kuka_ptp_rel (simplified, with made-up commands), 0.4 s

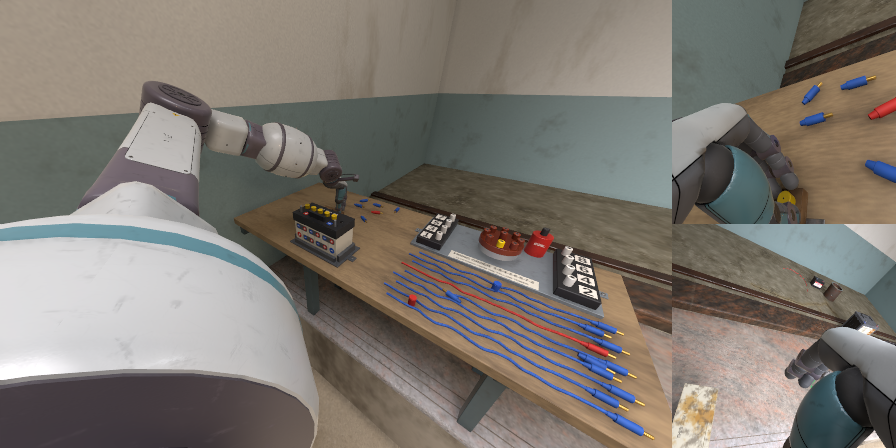R joints 115 39 -45 99 57 -106 42, 804 -215 359, 0 0 -100, 100 -1 0, 119, tips 21 -14 152, 30 130 154, 6 130 155. L joints 60 107 -54 88 70 -43 65, 512 918 37, 0 0 -100, -51 -86 0, 14, tips 21 -40 154, 33 -74 155, 9 -76 155. Torso joints 344. Base. Head 70 31. Camera 192 84 497, 29 80 -52, 94 -34 0

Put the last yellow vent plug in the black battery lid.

L: PTP_REL {A1 0.01, A2 0.04, A3 -0.01, A4 0.06, A5 -0.02, A6 0.00, A7 0.04}
L: GRIP(6.8)
L: SET_thumb({thumb_x 0.1, thumb_y 1.8, thumb_z 0.3})
L: SET_index({index_x 0.1, index_y 7.5, index_z -0.7})
L: SET_middle({middle_x 0.0, middle_y 2.1, middle_z -0.7})
